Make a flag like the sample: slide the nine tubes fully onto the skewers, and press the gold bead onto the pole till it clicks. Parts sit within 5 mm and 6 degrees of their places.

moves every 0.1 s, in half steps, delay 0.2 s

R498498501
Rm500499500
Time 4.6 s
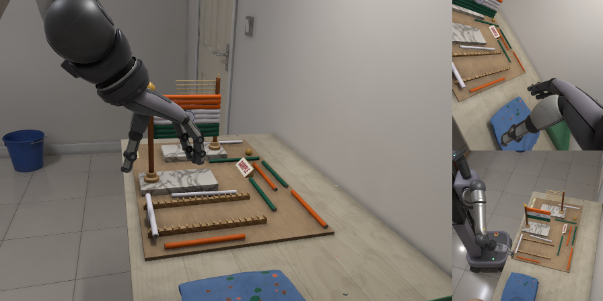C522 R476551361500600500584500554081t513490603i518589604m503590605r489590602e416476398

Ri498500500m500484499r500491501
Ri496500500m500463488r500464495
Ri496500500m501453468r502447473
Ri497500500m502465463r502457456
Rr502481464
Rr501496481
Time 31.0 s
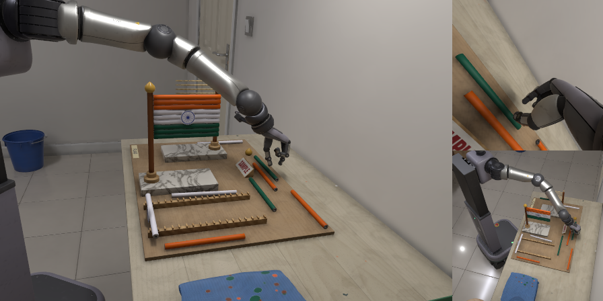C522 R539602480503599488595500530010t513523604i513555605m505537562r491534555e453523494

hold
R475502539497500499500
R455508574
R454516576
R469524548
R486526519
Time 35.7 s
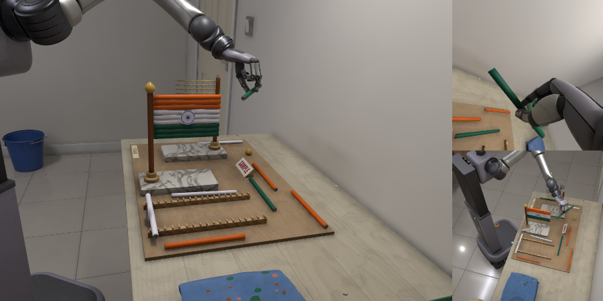C522 R512543473526594476586466461002t512529604i513550605m505537561r491534554e421473517

R359492511504544509500
R358516524506542513500
R361532536506540515500
R363544541509540516500
R365550545511540515500
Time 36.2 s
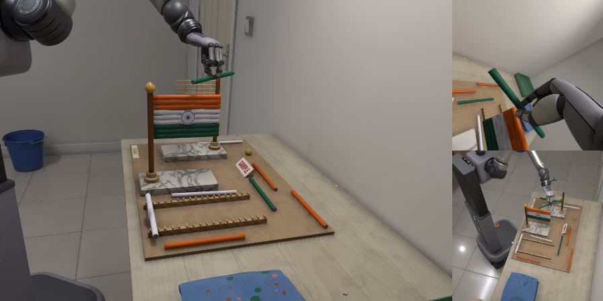C522 R485540474514595473572472437002t512529604i513550605m505537561r491534554e404457510

R366554547513538516500t501502500e464486492
R369558550515538515500e470488491
R372560551517538514500e480492493
R372564553516538513500e486498497
R376568555518538512500e495502504
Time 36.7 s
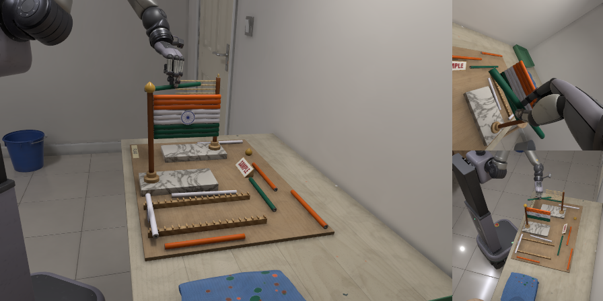C522 R457552483498598481553485416002t513529605i513550605m505537561r491534554e396455510

R379574558518538512500e505508511
R403576559517536510500e519516518
R435574556515530509500e537526525
R473562549511522506500
R502544534
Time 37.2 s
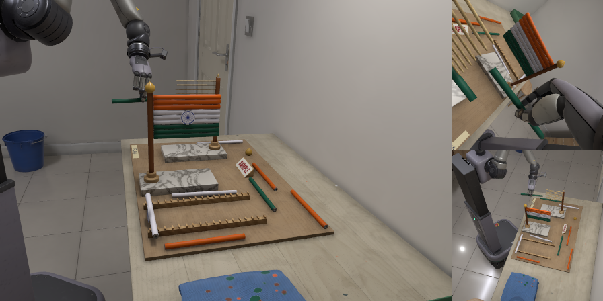C522 R437566494489599493532497405002t513529605i513550605m505537561r491534554e397457512

R515526520505506502500
hold
hold
R501500502
hold
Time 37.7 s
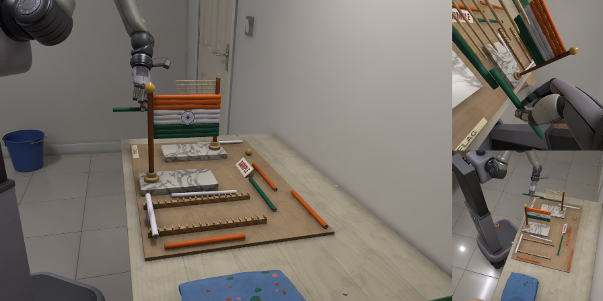C522 R439571498487599496528500404002t513529605i513550605m505537561r491534554e403461515

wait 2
R500502504500498500500
R502504506500496500500
R505504507
R509502507
R513500505
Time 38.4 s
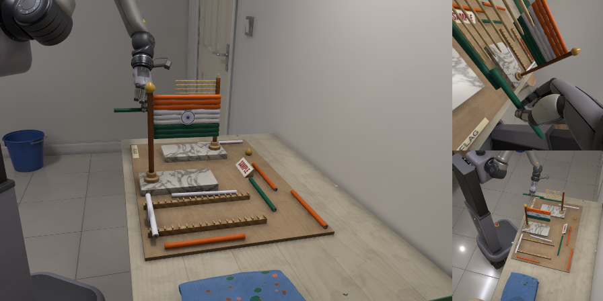C522 R440571499487599496530500405002t513529605i513550605m505537561r491534554e403461516

R515500504
R520500507
R527498508
R540498513
R553498517
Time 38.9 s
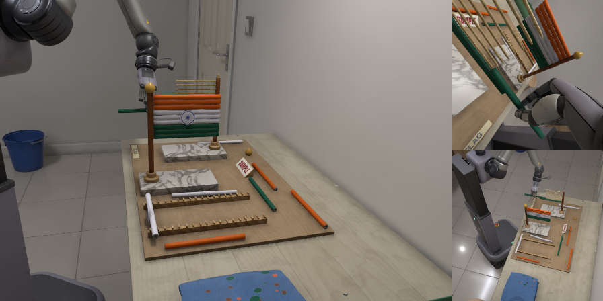C522 R443572500487599496530500405002t513529605i513550605m505537561r491534554e405463516

R553500517
R545498513
R529498507
hold
hold
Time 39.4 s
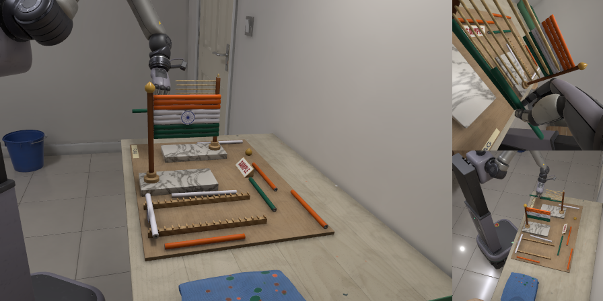C522 R453572503487599496530500405002t513529605i513550605m505537561r491534554e410465516

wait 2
Rt500501500i500499500
Rt500499500i500499500
Rt500498500i500502500
Rt500497500i500503500
Rt500496500i499505500
